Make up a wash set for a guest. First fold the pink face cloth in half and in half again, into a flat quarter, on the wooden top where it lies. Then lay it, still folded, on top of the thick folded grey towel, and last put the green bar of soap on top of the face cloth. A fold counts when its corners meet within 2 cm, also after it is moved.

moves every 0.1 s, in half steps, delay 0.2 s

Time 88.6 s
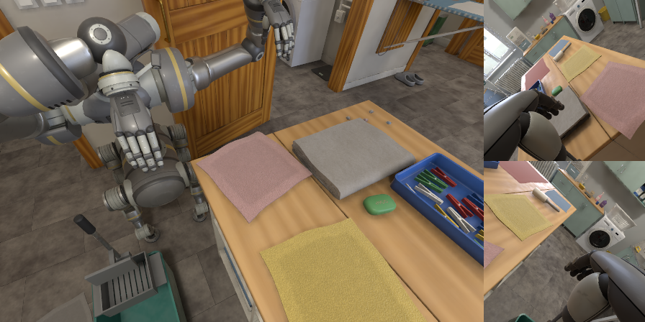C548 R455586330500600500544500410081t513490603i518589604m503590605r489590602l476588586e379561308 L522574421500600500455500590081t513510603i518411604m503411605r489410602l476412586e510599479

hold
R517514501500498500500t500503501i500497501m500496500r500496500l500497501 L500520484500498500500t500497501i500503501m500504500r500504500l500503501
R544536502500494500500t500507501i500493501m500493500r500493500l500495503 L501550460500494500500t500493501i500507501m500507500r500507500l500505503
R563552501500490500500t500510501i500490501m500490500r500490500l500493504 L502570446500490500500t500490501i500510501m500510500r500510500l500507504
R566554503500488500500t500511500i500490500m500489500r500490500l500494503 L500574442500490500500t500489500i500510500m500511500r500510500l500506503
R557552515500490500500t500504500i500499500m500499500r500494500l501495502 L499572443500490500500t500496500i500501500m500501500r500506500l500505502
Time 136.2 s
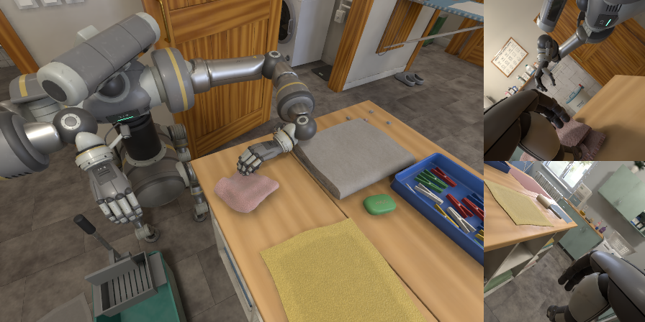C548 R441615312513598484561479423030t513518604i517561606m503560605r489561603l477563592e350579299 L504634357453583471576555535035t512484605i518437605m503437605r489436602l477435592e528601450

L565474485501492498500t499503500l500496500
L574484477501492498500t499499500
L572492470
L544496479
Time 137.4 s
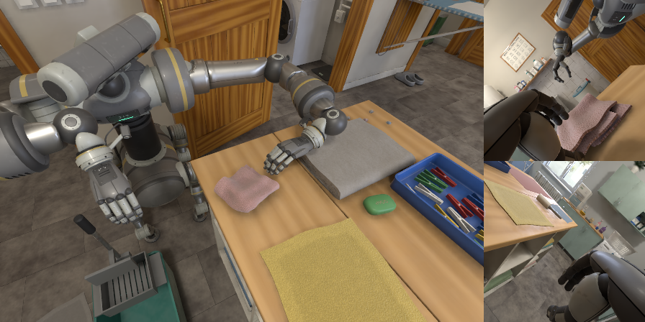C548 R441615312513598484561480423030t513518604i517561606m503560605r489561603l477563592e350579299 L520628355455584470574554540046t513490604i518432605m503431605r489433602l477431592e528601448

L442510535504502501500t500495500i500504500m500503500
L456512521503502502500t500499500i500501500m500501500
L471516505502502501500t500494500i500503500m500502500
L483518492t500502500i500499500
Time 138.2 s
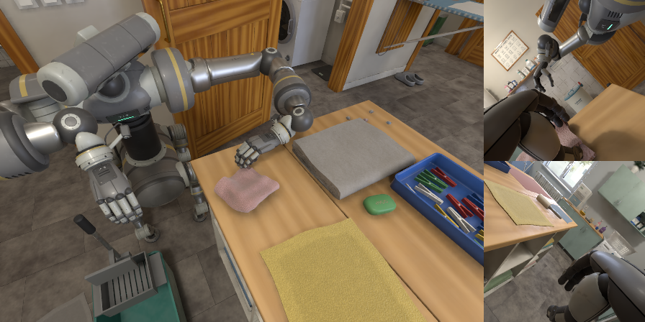C548 R441615312513598484561479423030t513518604i517561606m503560605r489561603l477563592e350579299 L502633362454585474575553541039t513486604i518435605m503435605r489434602l477432592e526601455

L491500488
L492500491
L493496492
L495492493
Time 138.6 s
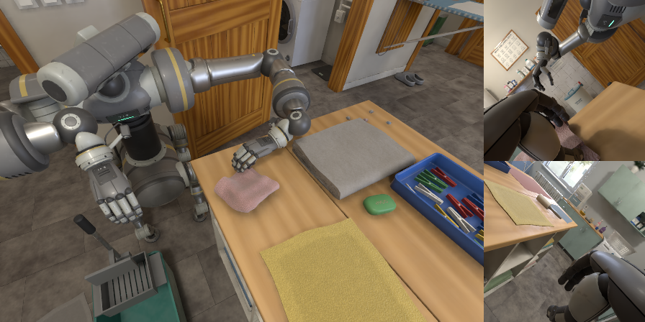C548 R441615312513598484561479423030t513518604i517561606m503560605r489561603l477563592e350579299 L500634359454585474575553541040t513487604i518434605m503434605r489434602l477432592e527601453

L495488493
L495484493
L495482493
L493484492
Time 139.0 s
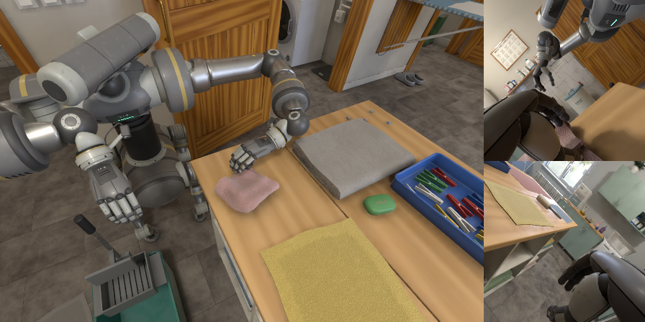C548 R441615312513598484561479423030t513518604i517561606m503560605r489561603l477563592e350579299 L499632358454585474575553541040t513487604i518434605m503434605r489434602l477432592e527601452

L492486491
L492486491
hold
L498498499
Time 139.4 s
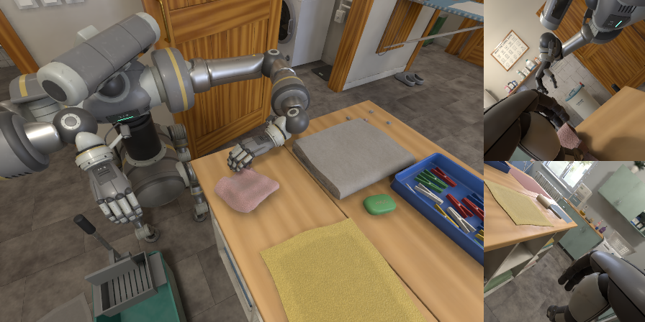C548 R441615312513598484561479423030t513518604i517561606m503560605r489561603l477563592e350579299 L497628356454585474575553541040t513487604i518434605m503434605r489434602l477432592e527600451

L500500500
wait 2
L498506499502500497500
L498510499504500495500t500499500i500501500m500502500r500501500l500501500
L497514500505500494500t500496500i500502500m500501500r500505500l500504500
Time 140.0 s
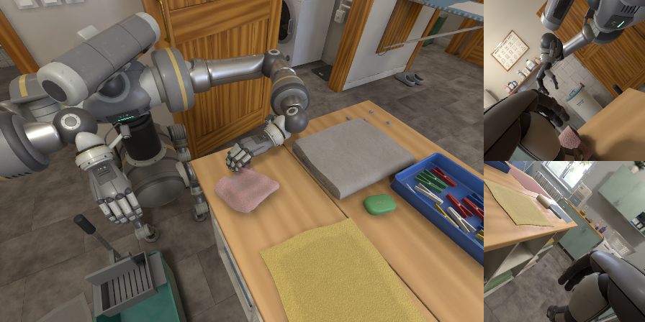C548 R441615312513598484561479423030t513518604i517561606m503560605r489561603l477563592e350579299 L497628356454585475575552541040t513487604i518434605m503434605r489434602l477432592e528600450

L499514502505500494500t500499500m500501500r500502500l500501500
L502514501503500492500i500501500r500503500l500503500
L503514502502500494500t500495500i500503500m500502500r500504500l500505500
L503510502t500499500i500501500r500502500l500501500
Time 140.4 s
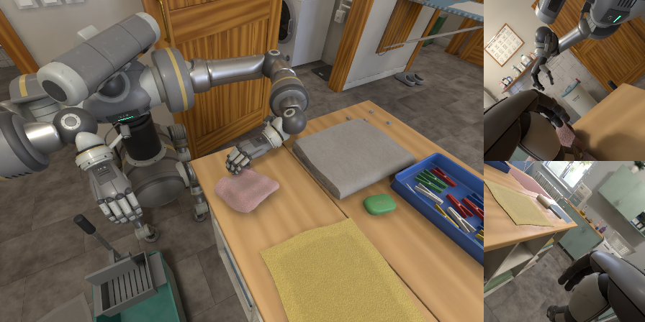C548 R441615312513598484561479423030t513518604i517561606m503560605r489561603l477563592e350579299 L497631356459588478577547543037t513485604i518436605m503435605r489437602l477435592e528600450

L503504502501500498500t500496500i500504500m500505500r500504500l500502500
L506502502t500496500i500505500m500505500l500503500
L506502502i500505500m500505500r500504500l500505500
L505504504t499496500i500505500m500505500r500504500l500505500
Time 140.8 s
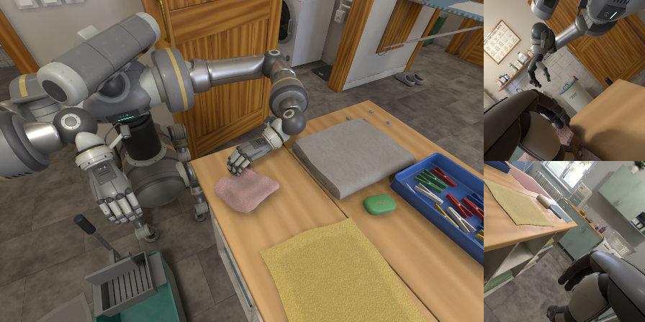C548 R441615312513598484561479423030t513518604i517561606m503560605r489561603l477563592e350579299 L498633356460589479578545543029t513481605i518440605m503440605r490442602l477439592e528600450

L503504502t499496500i500505500m500505500r500505500l500505500
L504502501t500496500i500505500m500505500l500504500
L506502502t500496500i500505500m500505500r500504500l500504500
L505502504t500495500i500504500m500505500r500503500l500504500
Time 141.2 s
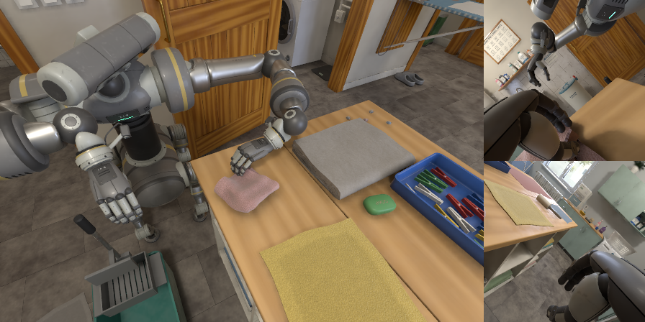C548 R441615312513598484561479423030t513518604i517561606m503560605r489561603l477563592e350579299 L499633357460589479578545543018t513476605i518447605m504446605r490447602l477445592e528600450

L503502502t500495500i500505500m500505500r500504500l500504500
L504502501t500495500i500506500m500506500r500506500l500506500
L504502501t500495500i500506500m500506500r500506500l500506500
L503502502t500495500i500506500m500506500r500506500l500506500
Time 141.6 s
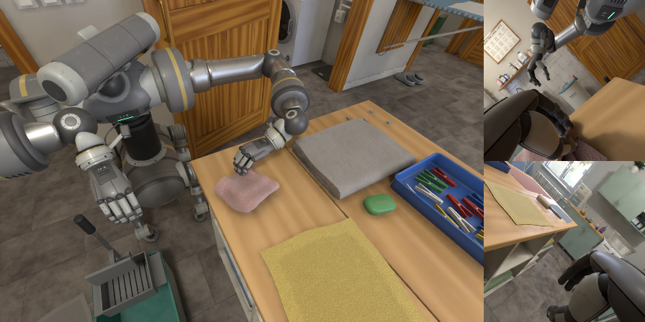C548 R441615312513598484561479423030t513518604i517561606m503560605r489561603l477563592e350579299 L500634357460589479578545543006t513471605i518452606m504452606r489452603l476450592e527601451

Lt500494500i500507499m500506500r500506500l501506500
L500500500t500493499i500507498m500507499r500506500l501506500
Li499505498m500504498
Lt501484495i499508497m500506496
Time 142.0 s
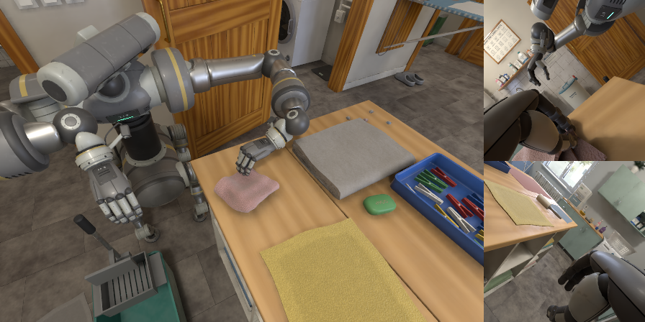C548 R441615312513598484561479423030t513518604i517561606m503560605r489561603l477563592e350579299 L500634358460589479578545543002t512471606i518457606m503457607r489459603l477458592e527601451

Lt502478493i499511496m501507496
L500496500t502477492
L504482501499502502500i498511496m501508497
L510472500496502505500m501509496
L517476501497500508500
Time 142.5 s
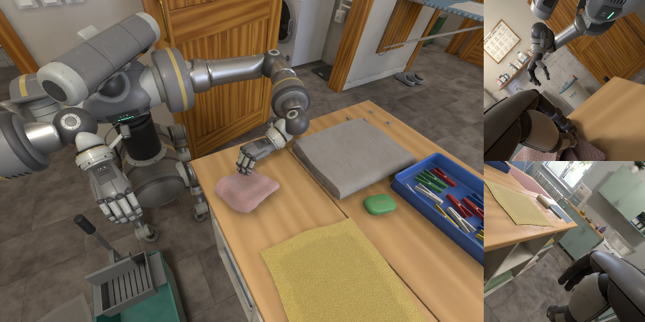C548 R441615312513598484561479423030t513518604i517561606m503560605r489561603l477563592e350579299 L500633358460589479578545543000t513470606i521458606m503456607r489461603l477460592e527600451

L523486500495500509500t501477492
L526498500494500511500
L523510500494500511500
L519520502495500509500
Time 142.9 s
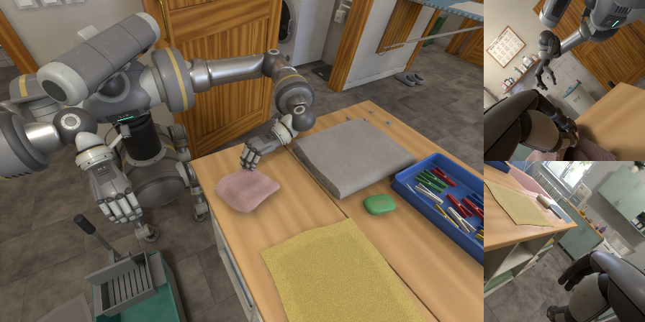C548 R441615312513598484561479423030t513518604i517561606m503560605r489561603l477563592e350579299 L504629358455586476576551541000t514470606i520457606m504456608r489462603l477460592e527600451

L514522501497500508500i496512495
hold
hold
L500500500
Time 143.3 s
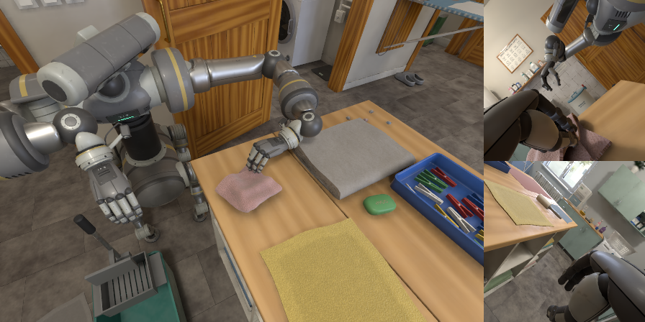C548 R441615312513598484561479423030t513518604i517561606m503560605r489561603l477563592e350579299 L508632358449582473572557539000t513469606i519457606m504456608r489462603l477460592e528601450

hold
L500502500t502479492i499512495l500499500
L498504499t501486495i500506498m499504497r500496500l498494501
L498504499t501491497i500504498m499503497l500497500
L500502500t500498498i500497499m499497498r500493500l500493500
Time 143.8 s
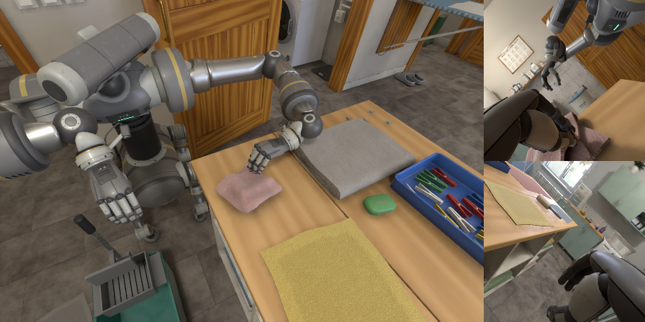C548 R441615312513598484561479423030t513518604i517561606m503560605r489561603l477563592e350579299 L507633358450582473572557539000t512469606i517456606m504456608r489461603l477460592e528601450

L504500501t500495498i500501499m500500498r500497500l501497499
L508498503t500499499i500498499m501497499r500495500l501497499
L509496505t500499499m501498499l500497500
L512494504t500503499i500495499m501495499r500494500l500494500
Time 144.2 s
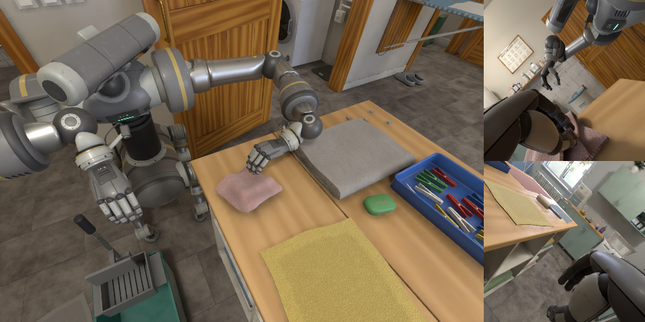C548 R441615312513598484561479423030t513518604i517561606m503560605r489561603l477563592e350579299 L508633358450582473572557539002t512469605i518454606m503454606r489455603l477454592e528601450

L516492502t500501499i500497499m500498499r500498500l499496500
L522492502t500505500i500496500m500496500r500496500l500495500
L526494503t500507501i500494501m499494501r500493500l500493500
L530496501t500510501i500491501m500491501r500492499l500492500
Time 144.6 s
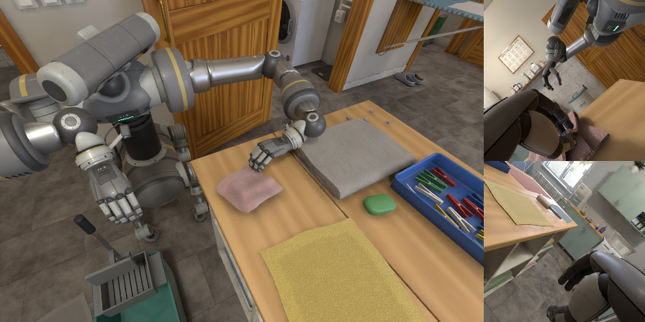C548 R441615312513598484561479423030t513518604i517561606m503560605r489561603l477563592e350579299 L511632359450582473572557539007t512470604i518450604m504450604r489451602l477449592e528601450

L528496499t500511500i500490500m500490500r500492500l500491500
L517498501t500511500i500490500m500490500r500491500l500490500
L504500501500498500500r500491500l500492500
Lr500494500
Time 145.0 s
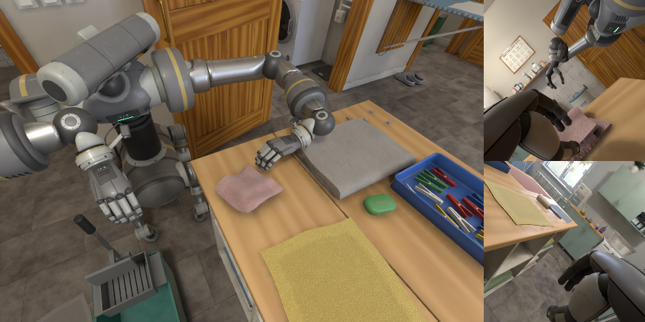C548 R441615312513598484561479423030t513518604i517561606m503560605r489561603l477563592e350579299 L517631359450582473572557539029t512481605i518440605m504440605r489441602l477439592e528601448

hold
L503500492499498502500
L511498470498494503500t500504500i500496500m500496500r500496500l500496500
L513500454496490505500t500507500i500493500m500493500r500493500l500493500e508508468
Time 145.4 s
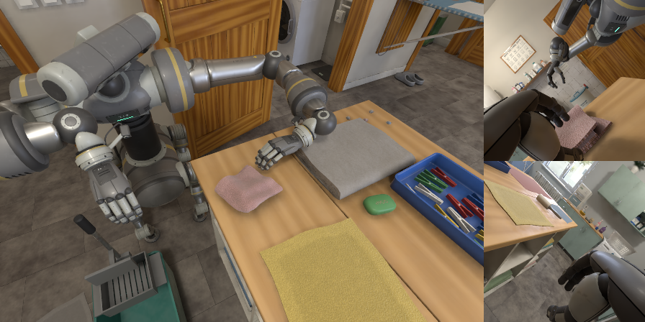C548 R441615312513598484561479423030t513518604i517561606m503560605r489561603l477563592e350579299 L517631359450582472572557539040t512487605i518435605m503435605r489434602l477432592e528601448

L509506456498492503500t500510500i500490500m500490500r500490500l501494500e507514472
L503514467500494503500i500492500m500492500l501496499e504516478
L495514473499498502500l500496499e504508478
L492514478
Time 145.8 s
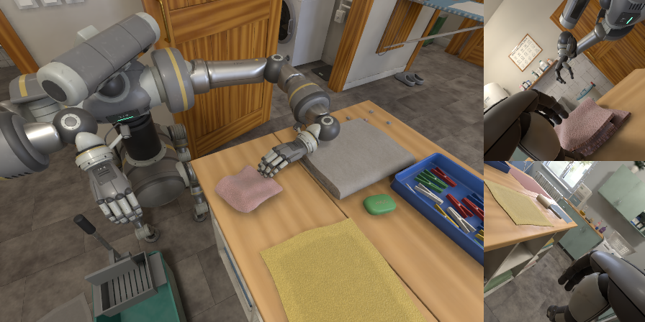C548 R441615312513598484561480423030t513518604i517561606m503560605r489561603l477563592e350579299 L519631350449580468568560542056t512495605i518426605m503426605r489425602l477425592e530603442

L490508484
L487506487
L486504489
L487500490
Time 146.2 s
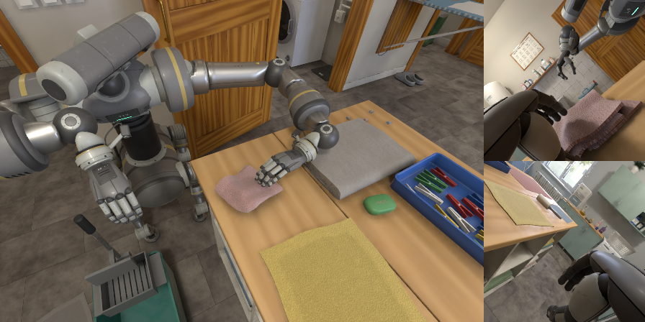C548 R441615312513598484561479423030t513518604i517561606m503560605r489561603l477563592e350579299 L518634346449580468567561542062t512498605i518423605m503423605r489423602l477422591e531604439

L489500491
L491498493
L492492494
L494488495
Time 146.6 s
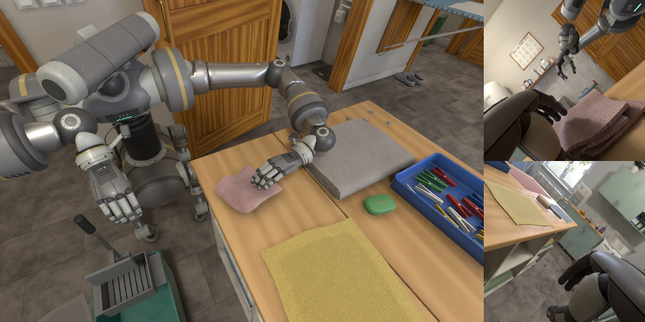C548 R441615312513598484561479423030t513518604i517561606m503560605r489561603l477563592e350579299 L515634344449580468567561542062t512498605i518423605m503423605r489423602l477422591e531604438

L492484497
L492484497
L492484497
L491484498
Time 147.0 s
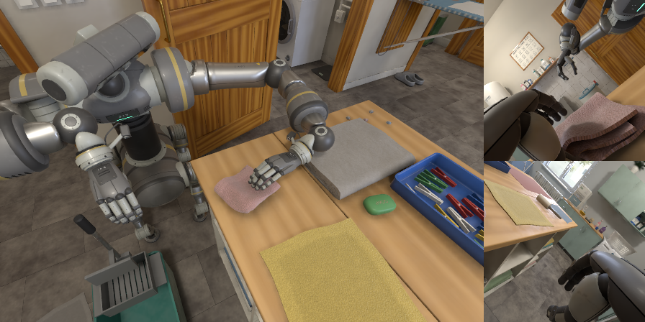C548 R441615312513598484561479423030t513518604i517561606m503560605r489561603l477563592e350579299 L513631343449580468567561542062t512498605i518423605m503423605r489423602l477422591e531603438

L490484500
L492486501
L496492502
hold
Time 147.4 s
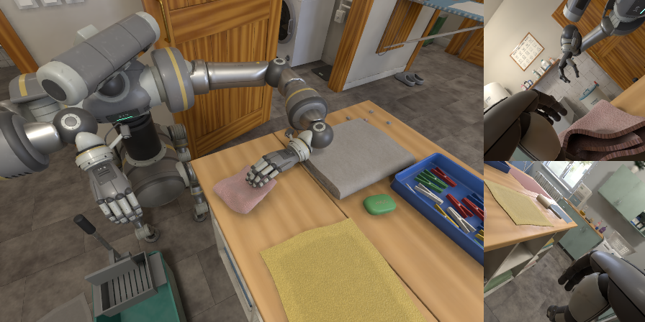C548 R441615312513598484561479423030t513518604i517561606m503560605r489561603l477563592e350579299 L511628342449580467567561542062t512498605i518423605m503423605r489423602l477422591e531602439

hold
L500502500m500501500l500501500
L502504501t500497500i500504500m500504500r500504500l500504501
L503506502t501496500i500505500m500505500r500505500l500504501
L505506504i500505500m500505500r500505500l499503500
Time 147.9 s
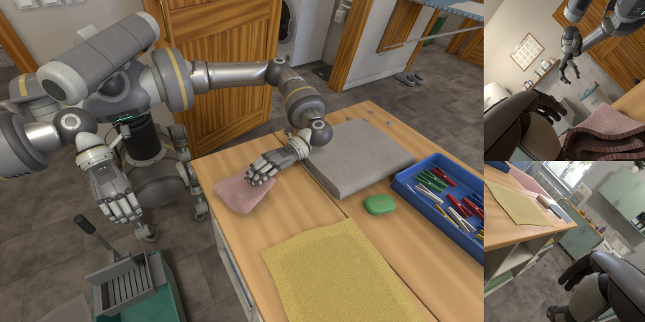C548 R441615312513598484561479423030t513518604i517561606m503560605r489561603l477563592e350579299 L511627343449580467567561542062t512498605i518423605m503424605r489423602l477424591e531602439

L506506502t500496500i500505500m500505500r500505500l499501499
L506504502t500496500i500505500m500505500r500505500l499499499
L505504504t500496500i500505500m500505500r500505500l499498498
L505506504t500495500i500505500m500505500r500505500l499499498
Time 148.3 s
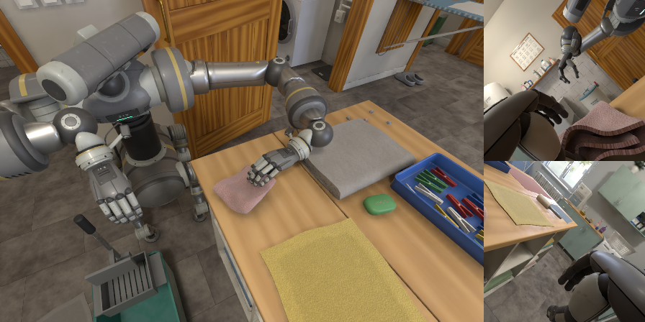C548 R441615312513598484561479423030t513518604i517561606m503560605r489561603l477563592e350579299 L512629343449580467567561542050t513493605i518430605m503430605r489430602l477431593e531602439

L506506502i500505500m500505500r500505500l500504498
L504504501t500495500i500505500m500505500r500505500l500507499
L503504502501500498500t500496500i500505500m500505500r500505500l500505500
L505504504t500494500i500505500m500505500r500505500l500506500
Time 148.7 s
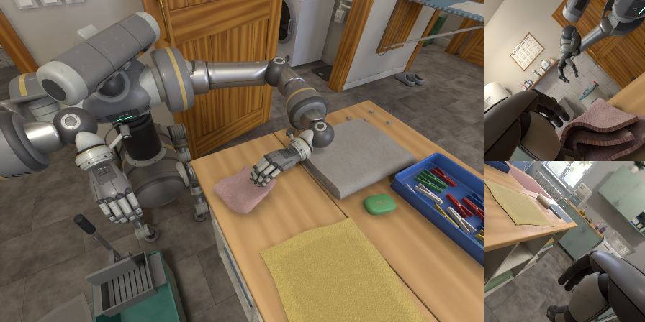C548 R441615312513598484561479423030t513518604i517561606m503560605r489561603l477563592e350579299 L513630344449580467567561542039t513488605i518436605m503437605r489436602l477433592e531602439

L505504504i500505500m500505500r500505500l500506500
L505506504t500494500i500505500m500505500r500505500l500505500
L505506504t500495500i500505500m500505500r500505500l500505500
L505504504t500494500i500506500m500505500r500505500l500505500
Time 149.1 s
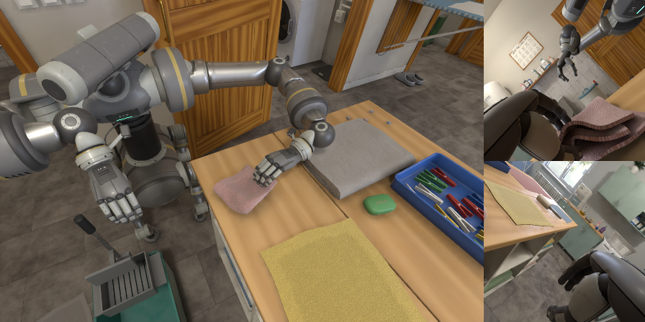C548 R441615312513598484561479423030t513518604i517561606m503560605r489561603l477563592e350579299 L514631345449580468568560543027t513482605i518443605m503443605r489443602l477441591e530603439

L503504502t500495500i500505500m500505500r500505500l500505500
L504504501t500494500i500505500m500505500r500505500l500505500
L506504502t500494500i500506500m500506500r500506500l500505500
L505504504t500493500i500507500m500506500r500506500l500505500
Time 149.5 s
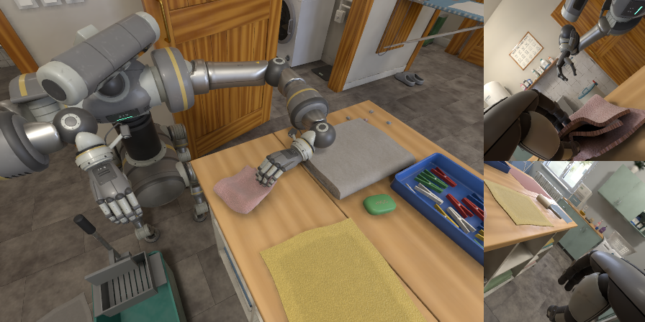C548 R441615312513598484561479423030t513518604i517561606m503560605r489561603l477563592e350579299 L515632345449580468568560543016t513477605i518449606m503449606r489449602l477447592e530603440

L503504502t500492499i500507499m500507499r500506500l500505500
L500500500t500491499i500508498m500507499r500506500l500505500
L497486500t499492499i500507498m500507499r500506500l500505500
L494474501t499497499m500508499r500505499l501505500
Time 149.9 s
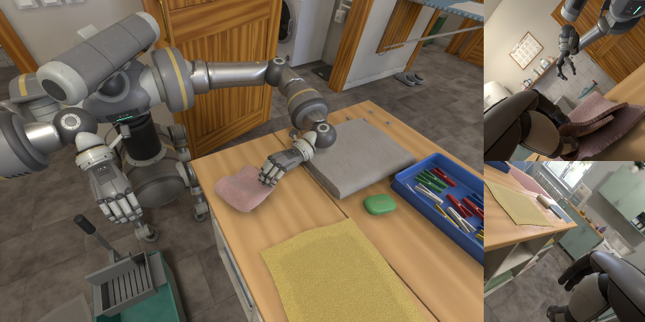C548 R441615312513598484561479423030t513518604i517561606m503560605r489561603l477563592e350579299 L516632346449580468568560543006t513472605i518454606m503454606r489456603l476454592e530603440

L493468502l501504500
L490470503t500488497i499504499m501505497
L490474503t501482495i498506498m501504496
L492480501t501479494i498507497m501505496
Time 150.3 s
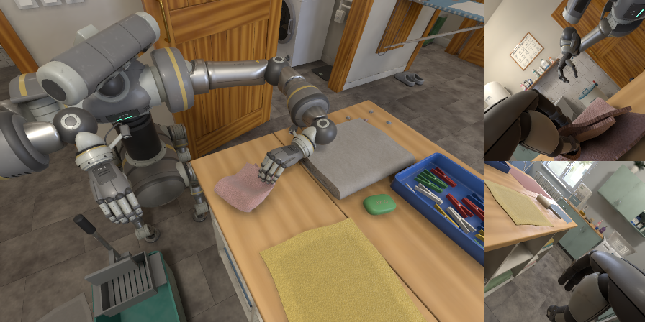C548 R441615312513598484561479423030t513518604i517561606m503560605r489561603l477563592e350579299 L515627346450580468568560543005t513475606i519457606m503458607r489461602l477459592e530601441

L494488501i499508497
hold
hold
hold
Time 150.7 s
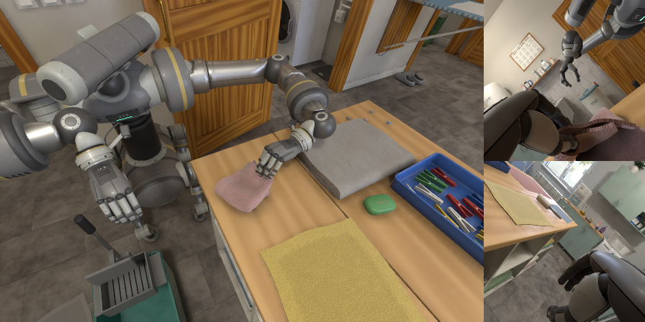C548 R441615312513598484561479423030t513518604i517561606m503560605r489561603l477563592e350579299 L513623346450580468568560543003t513472606i518456606m503456607r489461602l477460592e530601442

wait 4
L498494499
L488468496506502492500t501479493i498510496m501508496
L478440493511506483500t501479492
L478426493510506480500
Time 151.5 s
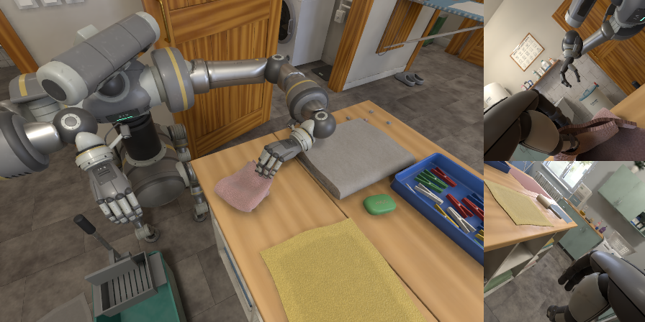C548 R441615312513598484561480423030t513518604i517561606m503560605r489561603l477563592e350579299 L513622346450581469568559543003t513471606i518456606m503456607r489461602l477460592e530600441

L482426494512506481500i499511496
L487424494511506483500
L490424497509504482500
L494426498508502483500
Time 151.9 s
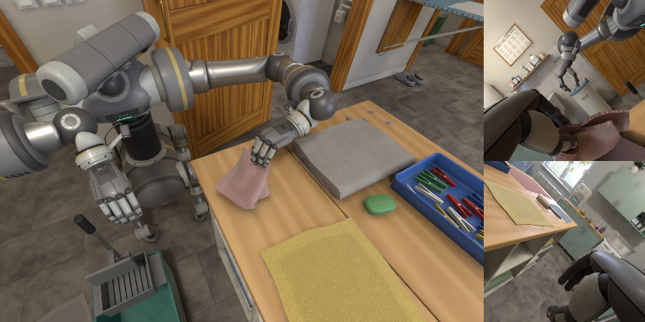C548 R441615312513598484561479423030t513518604i517561606m503560605r489561603l477563592e350579299 L509607345461589478578545544003t513472606i517456606m503457607r489462602l477460592e531595435

L498428499510502485500t502478492
L500432500508502486500e500474462
L500438500506500487500
L500462500505500491500
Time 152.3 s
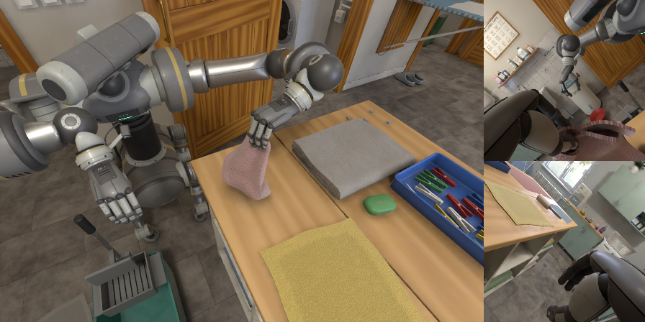C548 R441615312513598484561479423030t513518604i517561606m503560605r489561603l477563592e350579299 L508591345472595485583532545003t513472606i517457606m503457606r489462602l477460592e531588428

hold
hold
hold
hold
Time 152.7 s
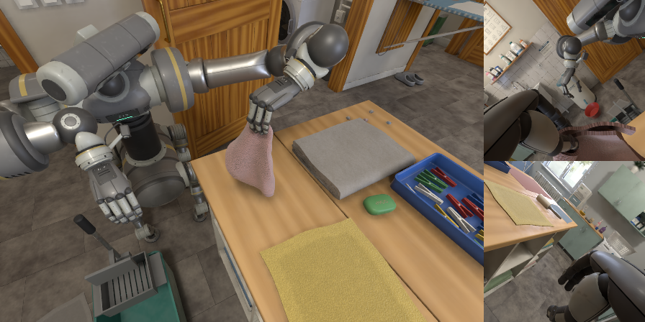C548 R441615312513598484561479423030t513518604i517561606m503560605r489561603l477563592e350579299 L508584345477597488585526546003t513473606i517457606m503457606r489462602l477460592e531586425

hold
hold
hold
hold
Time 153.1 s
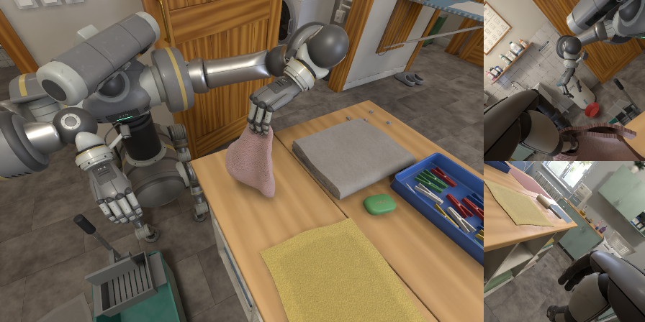C548 R441615312513598484561479423030t513518604i517561606m503560605r489561603l477563592e350579299 L508584345477596488585526546003t513473606i517457606m503457606r489462602l477460592e531586425

hold
hold
hold
hold
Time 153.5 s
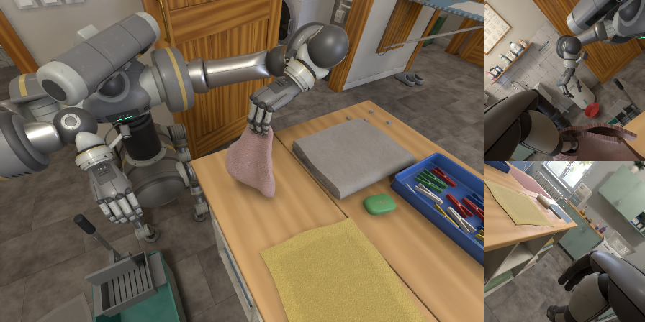C548 R441615312513598484561479423030t513518604i517561606m503560605r489561603l477563592e350579299 L508584345477596488585526546003t513473606i517457606m503457606r489462602l477460592e531586425

hold
hold
hold
hold
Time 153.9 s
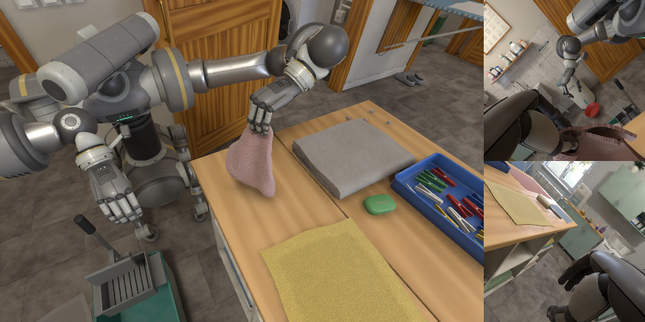C548 R441615312513598484561479423030t513518604i517561606m503560605r489561603l477563592e350579299 L508584345477596488585526546003t513473606i517457606m503458606r489462602l477460592e531586425

hold
hold
hold
hold
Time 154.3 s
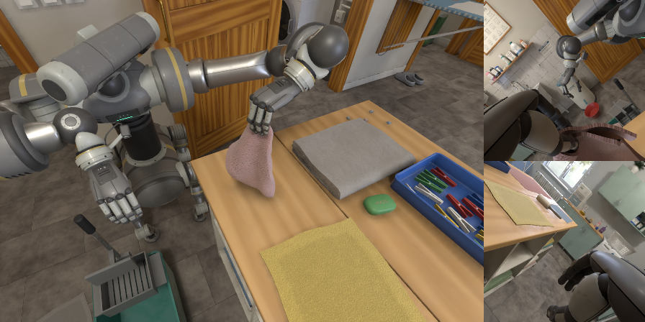C548 R441615312513598484561479423030t513518604i517561606m503560605r489561603l477563592e350579299 L508584345477596488585526546003t513473606i517457606m503458606r489462602l477460592e531586425

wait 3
L502484501502500497500
L502468501502500494500
L500460503502500494500
L500464503502500494500
